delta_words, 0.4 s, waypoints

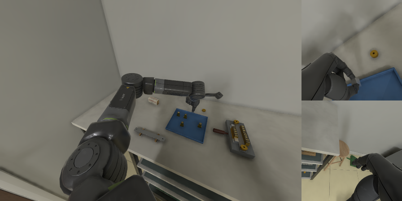R 455 259 -247, 0 100 0, 82 0 57, 96, tips 15 -12 123, 21 106 124, 4 106 125, -13 107 122, -28 104 102. L 249 443 511, 0 100 0, -32 0 -95, 1, tips 15 -35 124, 16 -59 125, 6 -44 68, -9 -40 59, -21 -39 54. Base. Head 56 32. Camera 500, -4 57 82, 100 7 0

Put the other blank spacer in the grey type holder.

R right 0 tipaway 0 L left 60 up 30 away 20 cw 1 close 1t501488496i502512496m500500495r499498497l500498497 B500500500
